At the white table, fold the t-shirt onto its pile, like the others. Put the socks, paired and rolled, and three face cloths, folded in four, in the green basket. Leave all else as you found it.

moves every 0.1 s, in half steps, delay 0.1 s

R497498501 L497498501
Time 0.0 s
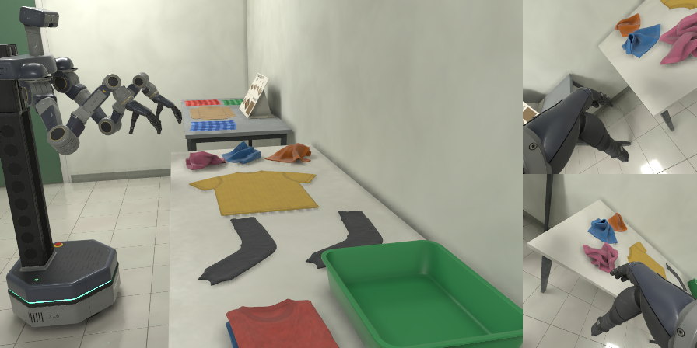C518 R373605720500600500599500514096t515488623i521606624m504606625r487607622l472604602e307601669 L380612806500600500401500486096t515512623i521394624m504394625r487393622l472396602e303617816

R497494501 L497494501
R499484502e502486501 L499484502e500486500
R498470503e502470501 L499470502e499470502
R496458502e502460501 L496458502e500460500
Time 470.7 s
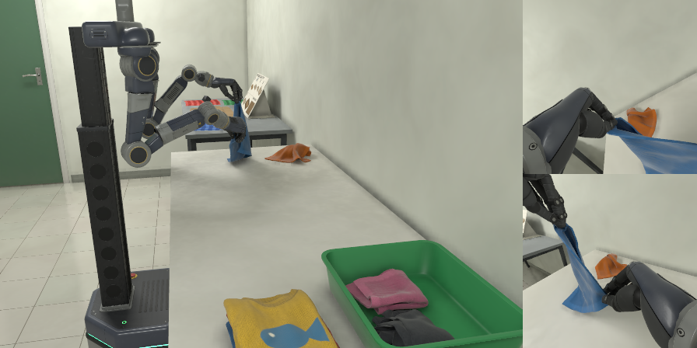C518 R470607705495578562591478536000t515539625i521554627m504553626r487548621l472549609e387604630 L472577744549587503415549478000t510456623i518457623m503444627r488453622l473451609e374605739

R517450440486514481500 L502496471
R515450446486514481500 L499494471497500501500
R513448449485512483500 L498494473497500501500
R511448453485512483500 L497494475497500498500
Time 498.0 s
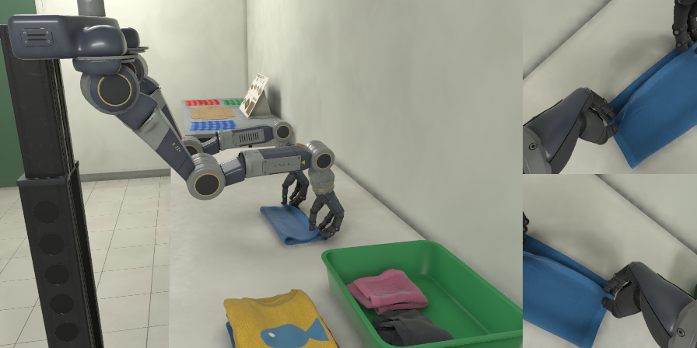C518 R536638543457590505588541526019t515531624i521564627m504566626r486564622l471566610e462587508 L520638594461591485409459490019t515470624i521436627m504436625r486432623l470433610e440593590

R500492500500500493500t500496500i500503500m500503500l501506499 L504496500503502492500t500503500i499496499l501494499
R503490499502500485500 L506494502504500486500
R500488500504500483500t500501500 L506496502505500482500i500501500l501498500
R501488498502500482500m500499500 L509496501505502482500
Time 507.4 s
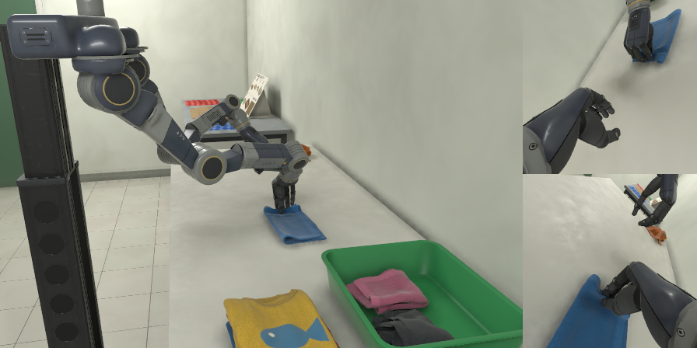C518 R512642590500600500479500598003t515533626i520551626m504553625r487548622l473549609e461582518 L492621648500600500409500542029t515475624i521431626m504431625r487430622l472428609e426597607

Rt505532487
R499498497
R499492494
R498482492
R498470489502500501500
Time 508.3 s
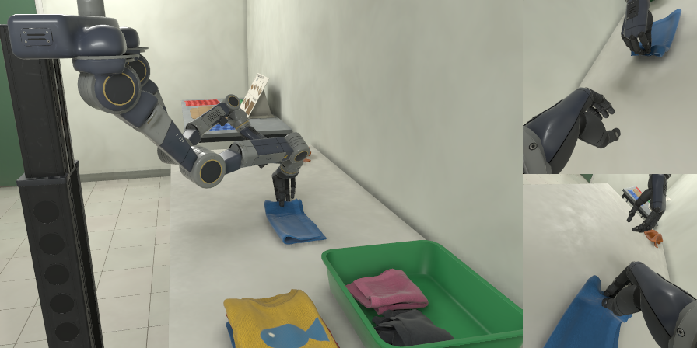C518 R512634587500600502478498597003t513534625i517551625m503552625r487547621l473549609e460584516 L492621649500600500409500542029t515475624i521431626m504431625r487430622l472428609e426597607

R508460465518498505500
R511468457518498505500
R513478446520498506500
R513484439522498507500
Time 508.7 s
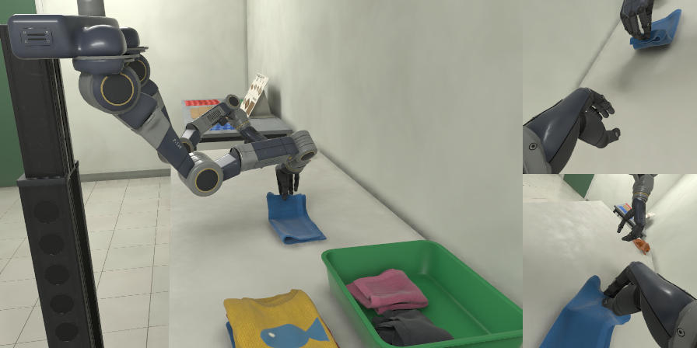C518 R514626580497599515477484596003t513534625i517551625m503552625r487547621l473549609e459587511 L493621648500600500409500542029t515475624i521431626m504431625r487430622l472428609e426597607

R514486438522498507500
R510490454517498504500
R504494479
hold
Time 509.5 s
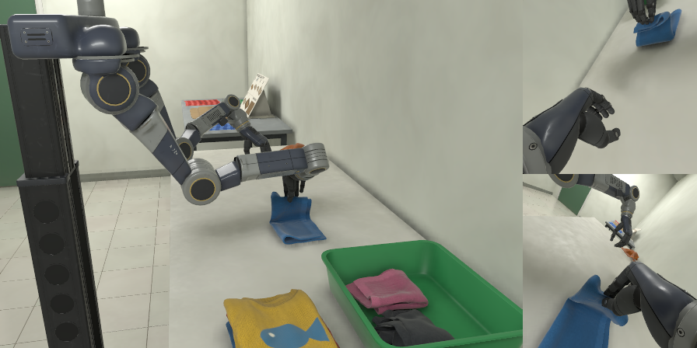C518 R517622568492595530476469592002t513534625i517551625m503552625r487547621l473549609e459589505 L492621649500600500409500542029t515475624i521431626m504431625r487430622l472428609e426597607

R504508474510500504500
R512514455517500504500
R514520448518500505500
R513520449518500505500
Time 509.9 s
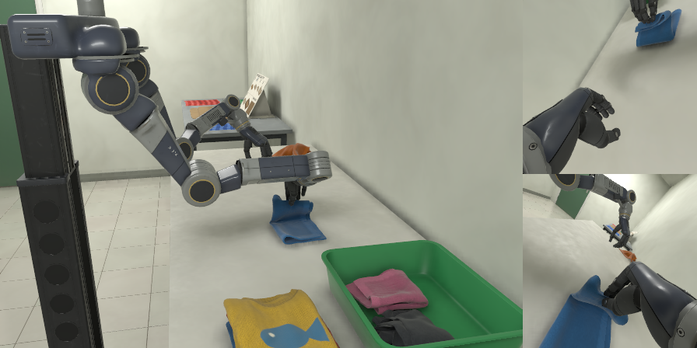C518 R519624563491593536477462590002t513534625i517551625m503552625r487547621l473549609e460590503 L492621649500600500409500542029t515475624i521431626m504431625r487430622l472428609e426597607

R511524457514500504500
R505528465511500502500
R505530470509500501500
R505530470508500503500
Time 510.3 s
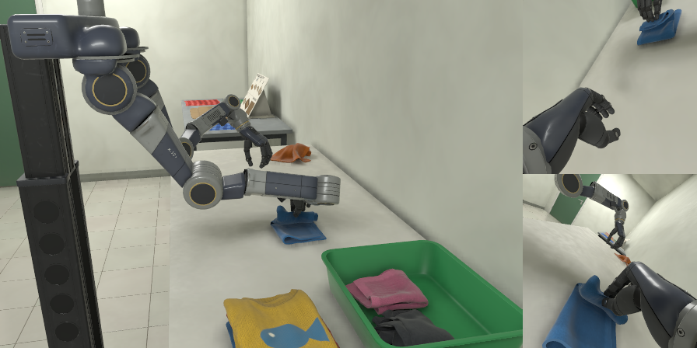C518 R521630554488588547478452585002t513534625i517551625m503552625r487547621l473549609e462589499 L493621648500600500409500542029t515475624i521431626m504431625r487430622l472428609e426597607

R504530479
R501526487
R499516494
hold
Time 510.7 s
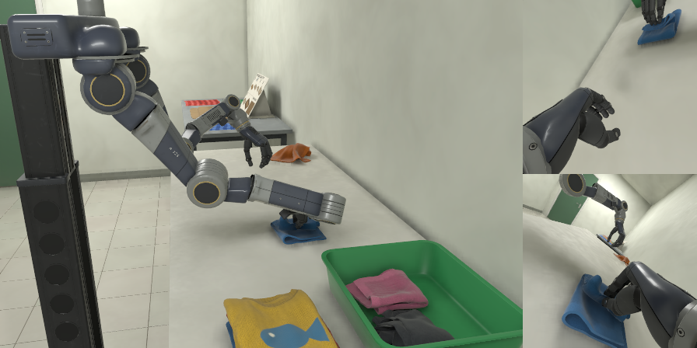C518 R522637550487586550479448583002t513534625i517551625m503552625r487547621l473549609e466587496 L493621648500600500409500542029t515475624i521431626m504431625r487430622l472428609e426597607

hold
hold
R498498499497500498500t505530488i503485494m501496498r500501500l499501500
R498496499490500496500t503516494i503496498m501505500r499510501l497509501
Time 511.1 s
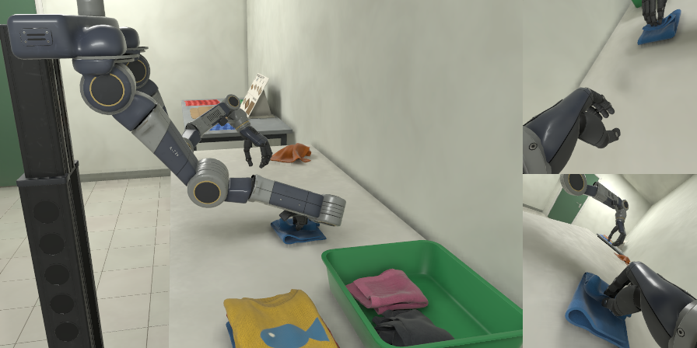C518 R522637550487586550479449583002t513534625i517551625m503552625r487547621l473549609e466587496 L492621648500600500409500542029t515475624i521431626m504431625r487430622l472428609e426597607

R497496498488500497500t502496499i504514501m500516501r499517501l498518501
R496496500489500498500t502486499i502522500m500515500r500526501l501524500
R497494501489500498500t501482500i502521499m500517500r501518500
R499494497489500495500t500487500i501513499m500510500r501510499
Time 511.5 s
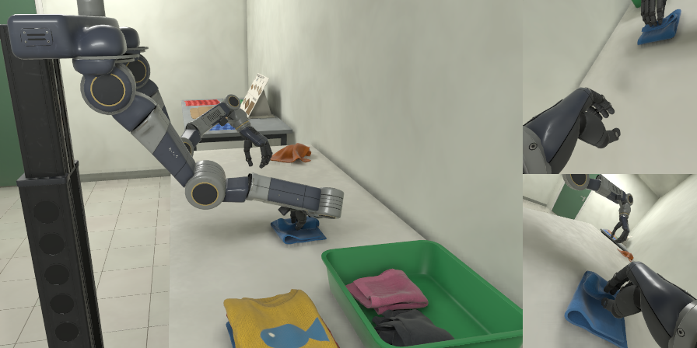C518 R522637550489590543478456587018t515531624i520563626m504565625r486564623l471566610e464588497 L492621648500600500409500542029t515475624i521431626m504431625r487430622l472428609e426597607

R500494493487500494500t500496500i501504499m500505500l501504499
R499492490486500496500i500499500l500502500
R500492488483500496500
R500492488483500496500
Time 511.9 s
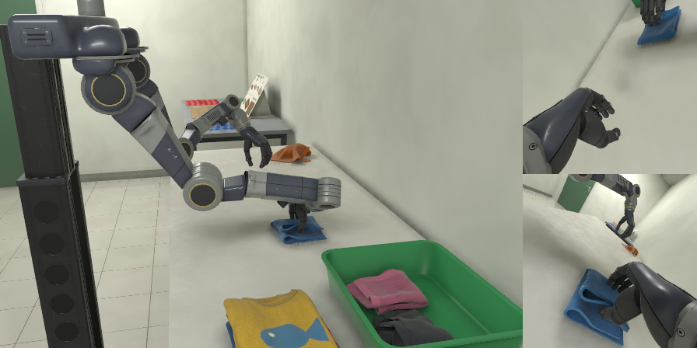C518 R523636549492593535476464590041t515519624i521575625m504574625r487574622l473576609e462589497 L493621648500600500409500542029t515475624i521431626m504431625r487430622l472428609e426597607

R500492488484500495500
R500492488486500496500
R501494491
R500496496498500499500
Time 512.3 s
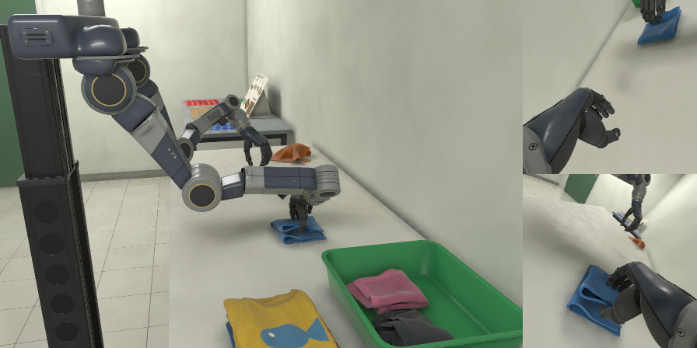C518 R523635546495598522476478594040t515519624i521574625m504574625r487574622l472577609e462590497 L493621648500600500409500542029t515475624i521431626m504431625r487430622l472428609e426597607

hold
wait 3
R497500498
hold
hold
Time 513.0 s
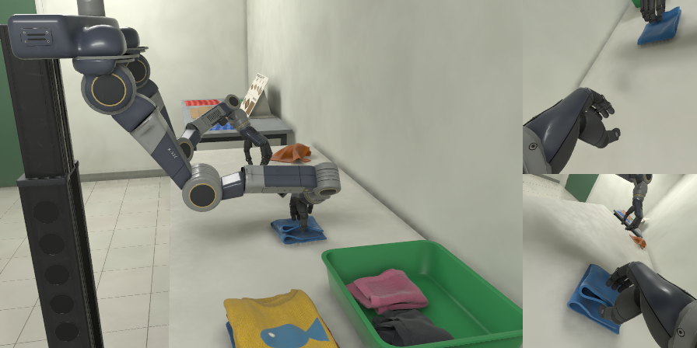C518 R524635545495598521476479595040t515519624i521574625m504574625r487574622l472577609e462590497 L493621648500600500409500542029t515475624i521431626m504431625r487430622l472428609e426597607

hold
R497486501494500498500t500496500i500504500m500504500r500504500l500504500
R498474503489500498500
R495468516488502497500
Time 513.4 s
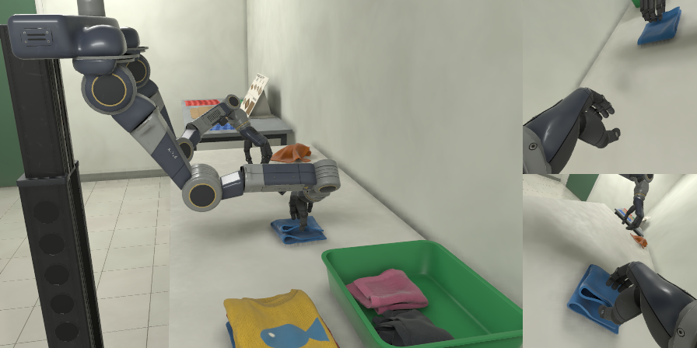C518 R523633545496598518475482595043t515518624i521576625m504576625r487576622l472579610e462590497 L493621648500600500409500542029t515475624i521431626m504431625r487430622l472428609e426597607

R492470528483502496500
R488478537482500495500r500501500
R488488545482500495500
R488498549482500495500
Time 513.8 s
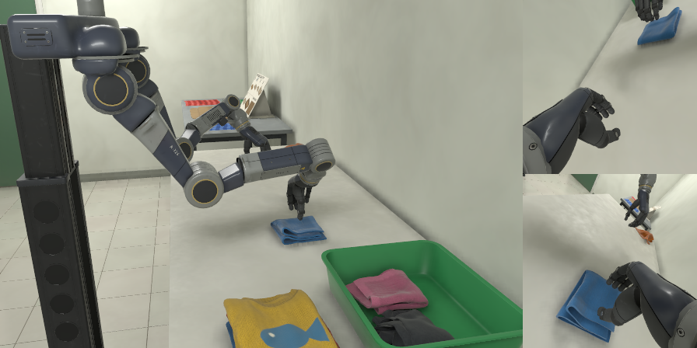C518 R522628552499600505476495597047t515516624i521578625m504578625r487578622l472580609e461589500 L492621648500600500409500542029t515475624i521431626m504431625r487430622l472428609e426597607

R488504549482502495500
R490510546483502496500
R490514541486500496500
R491514532487500494500
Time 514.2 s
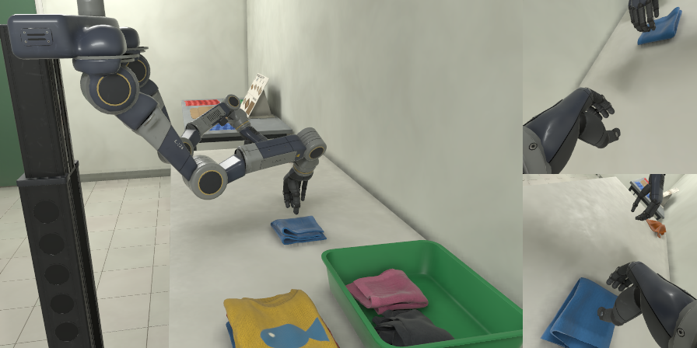C518 R520629562501600491477509597047t515515624i521578625m504578625r487579622l472580609e462587506 L492621649500600500409500542029t515475624i521431626m504431625r487430622l472428609e426597607

R492512523489500495500
R497506512494500498500
hold
hold
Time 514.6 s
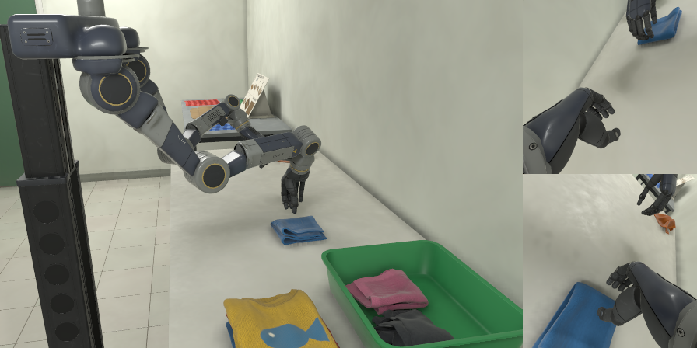C518 R519632567504599484477517596047t515515624i521578625m504578625r487579622l472580609e463584510 L492621649500600500409500542029t515475624i521431626m504431625r487430622l472428609e426597607

hold
hold
R499520494
R501542491503498499500
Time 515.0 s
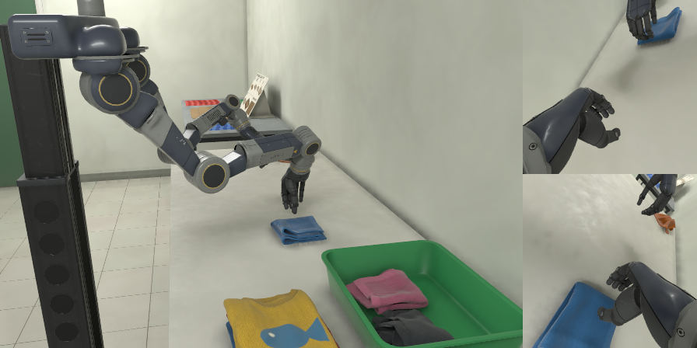C518 R519632567504599484477516596047t515515624i521578625m504578625r487579622l472580609e463584510 L493621648500600500409500542029t515475624i521431626m504431625r487430622l472428609e426597607

R501538491
R500522493
R498516496503500499500
R498514496504500500500
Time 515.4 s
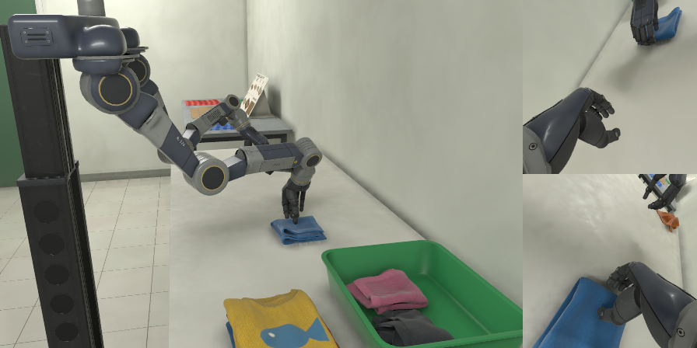C518 R520640565504599485476515596047t515515624i521578625m504578625r487579622l472580609e463585509 L493621648500600500409500542029t515475624i521431626m504431625r487430622l472428609e426597607

R499508497
hold
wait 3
R498502496
R498504496
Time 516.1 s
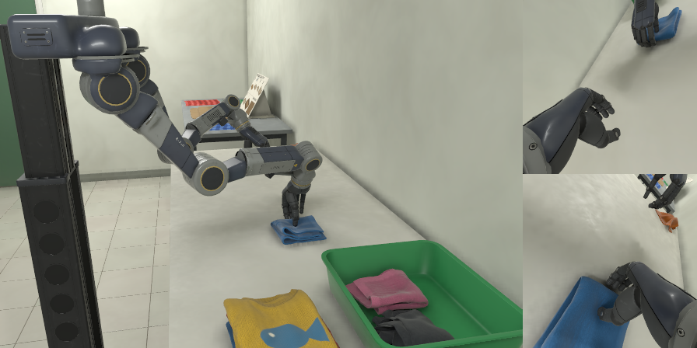C518 R520641566503599487476514596047t515515624i521578625m504578625r487579622l472580609e463585508 L492621649500600500409500542029t515475624i521431626m504431625r487430622l472428609e426597607

hold
hold
Rt500504500i500496500m500496500r500496500l500497500
R499502497t500505500i500495500m500495500r500495500l500496500
R499502494i500495500r500495500l500496500
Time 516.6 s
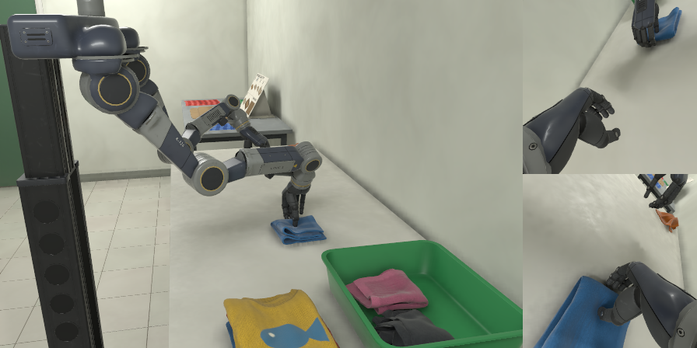C518 R520642565504599487476514596046t515516624i521577625m504577625r487578622l472580609e463586508 L492621649500600500409500542029t515475624i521431626m504431625r487430622l472428609e426597607

Rt500505500i500495500m500495500r500495500l500496500
R498502496i500495500m500496500r500495500l500496500
R499502494t500505500i500495500m500495500r500495500l500496500
Rt500505500i500495500m500495500r500495500l500495500
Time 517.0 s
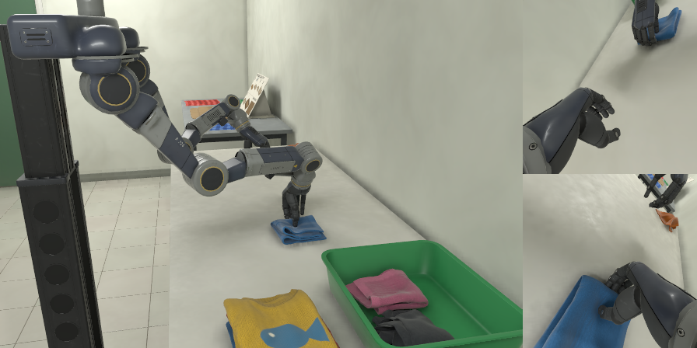C518 R520642565504599487476514596038t515518625i521571625m504571625r487572622l472575609e463586508 L492621648500600500409500542029t515475624i521431626m504431625r487430622l472428609e426597607

R499502494t500506500i500495500m500495500r500495500l500495500
Rt500506500i500495500m500495500r500495500l500495500
R499504494t500507500i500494500m500495500r500495500l500495500
Rt500503499i500494500m500495500r500495500l500494500
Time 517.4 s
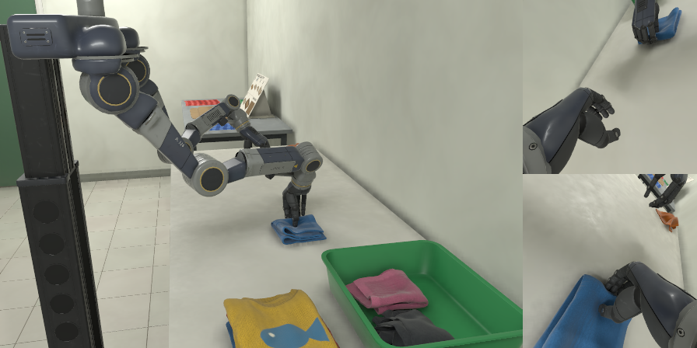C518 R520642564504599487476514596028t515521625i521564626m504565625r487565622l472568609e463586508 L492621648500600500409500542029t515475624i521431626m504431625r487430622l472428609e426597607

Ri500493500m500495500r500495500l500494500
R498502496i500493499m500495500r500495500l500494500
Ri500492499m500494500r500495500l500494500
R498504496t500502500i500493499m500494500r500494500l500494500
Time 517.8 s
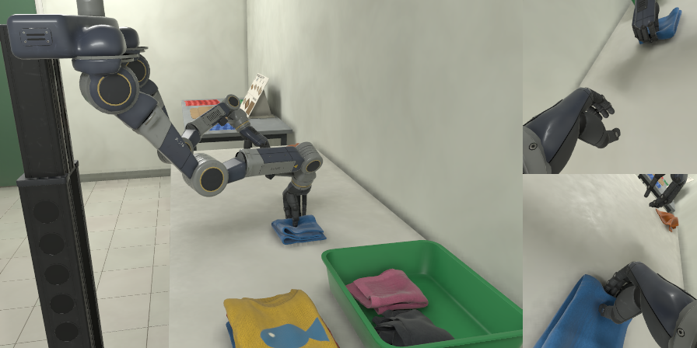C518 R520642564504599487476514596022t515521624i521558626m504560626r487559622l472561610e463586508 L492621649500600500409500542029t515475624i521431626m504431625r487430622l472428609e426597607

Ri500493499m500494499r500494500l500494500
Ri500493499m500493499r500494500l501494500
Ri500493499r500494500l501494500
Rm500494500r500495500
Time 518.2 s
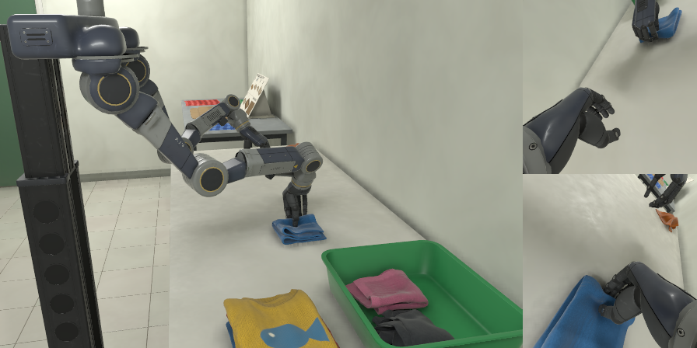C518 R520642564504599487476514596018t515521625i521553626m504554626r487553622l472554610e463586508 L492621649500600500409500542029t515475624i521431626m504431625r487430622l472428609e426597607

Rt500510499m500498499
Rt501521496i499491497m501496497
Rt502530492i498486494m501493496
Rt503533490i498484493m501491496
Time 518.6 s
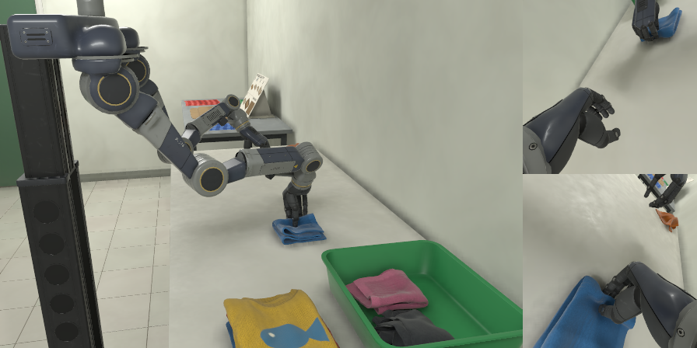C518 R520642564504599487476514596015t515521625i521550626m504551626r487547622l473549610e463586508 L492621649500600500409500542029t515475624i521431626m504431625r487430622l472428609e426597607

hold
Ri499484493m501491496
R498498499500500500500t503531490
R499490497500504500500m500490496
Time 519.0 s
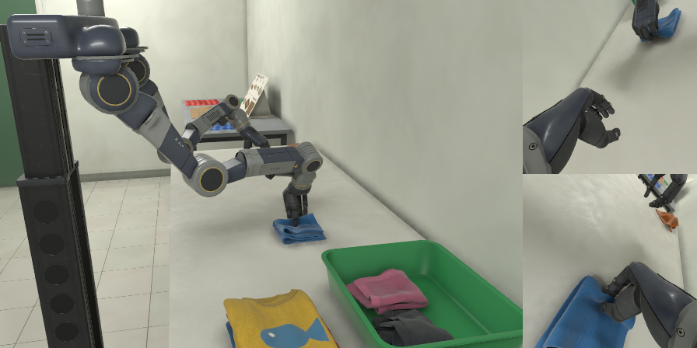C518 R520642564504599487476514596009t515525625i520549625m504550626r487547622l473549610e463586508 L492621648500600500409500542029t515475624i521431626m504431625r487430622l472428609e426597607

R498478496502510501500t503532489
R497466493502514501500
R499454490499516502500t503532489m502491495
R503446488499520502500
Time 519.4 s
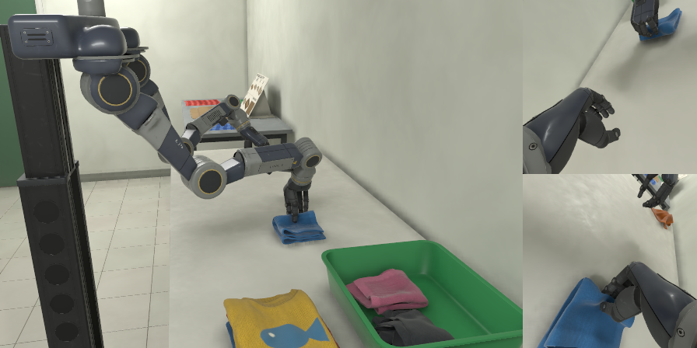C518 R520637564503599487482514597007t514525625i523548625m502548626r487547622l473549610e461587507 L493621649500600500409500542029t515475624i521431626m504431625r487430622l472428609e426597607

R505442484500522500500
R504442479500522500500
R506440473500524500500
R510438466500524500500
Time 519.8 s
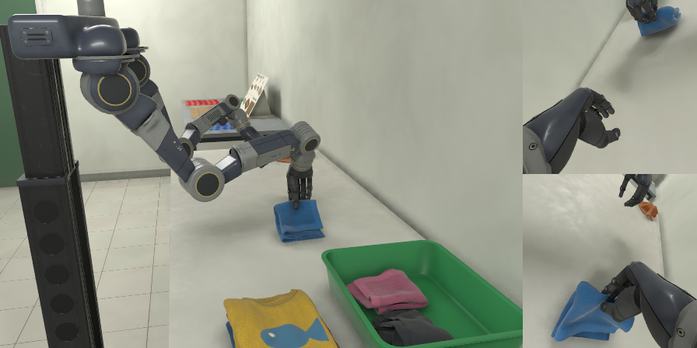C518 R521625560500599486498514599007t513525625i523547625m502548626r487547622l473549610e460588506 L492621649500600500409500542029t515475624i521431626m504431625r487430622l472428609e426597607

R513438461499526502500
R515440455499528502500
R516442449499528502500
R518446442500528500500
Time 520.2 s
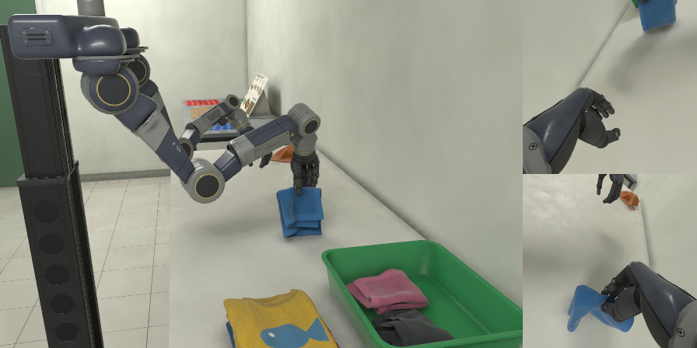C518 R524611552497599486518514597007t512526624i523547625m502549626r487547622l473549610e461588504 L492621649500600500409500542029t515475624i521431626m504431625r487430622l472428609e426597607

R519450436498530499500
R521456430497530501500t507532490
R525458428499530502500
R526464426499532502500
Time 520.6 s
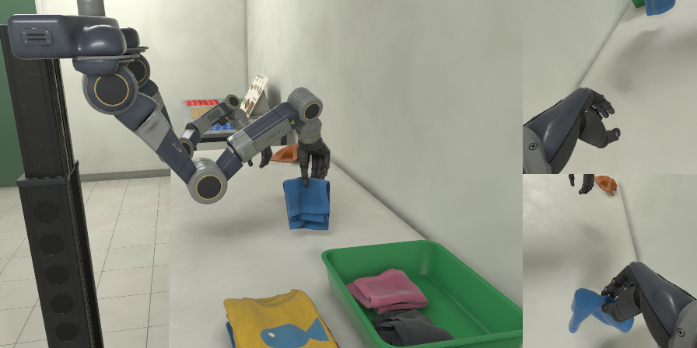C518 R529600538493599487540515591007t510526624i522546624m502549626r487547622l473549610e464587501 L492621648500600500409500542029t515475624i521431626m504431625r487430622l472428609e426597607

R525468423500532500500
R525472423500530500500t508532489
R526476422499530502500
R527482420497530501500
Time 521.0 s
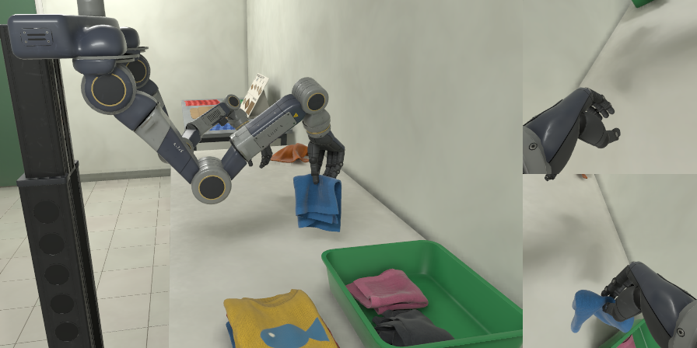C518 R535593522490599489560515578006t508526624i522546624m502549626r487548622l473549610e467586497 L493621648500600500409500542029t515475624i521431626m504431625r487430622l472428609e426597607

R527486420497530501500
R526488422500530500500
R525490423500530500500
R526494426498530499500
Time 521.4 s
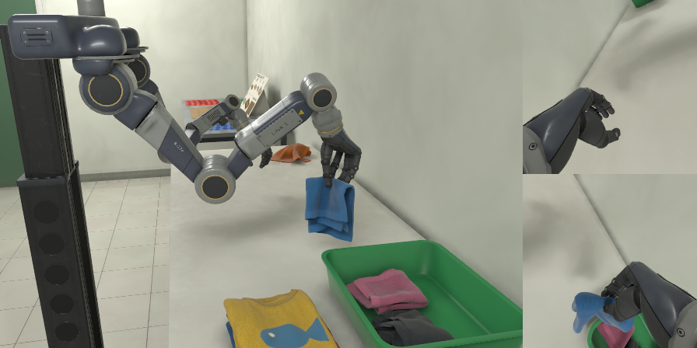C518 R541590505487599491577516562006t507526624i522545624m502550627r487548622l473549610e471583492 L493621648500600500409500542029t515475624i521431626m504431625r487430622l472428609e426597607

R525498428498528499500e513488487
R523500430499526502500t511532490
R523500434499526502500
R523502438498524499500
